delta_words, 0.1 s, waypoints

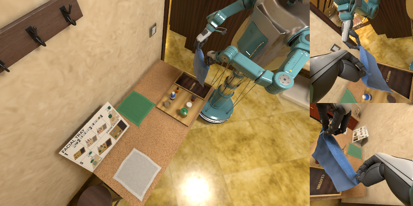R 335 835 897, 0 100 0, -90 0 -44, 1, tips 15 42 122, 21 57 125, 6 57 126. L 377 819 727, 0 100 0, 41 0 -91, 0, tips 14 -45 122, 21 -56 126, 2 -53 124. Base. Camera 1223, 1 89 46, 100 -1 0

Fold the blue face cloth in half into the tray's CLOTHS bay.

R near 1 ccw 1 close 1t506532482i498476488m499487492 L near 1 tipaway 0t506470483i498527486m503511494 B490540439
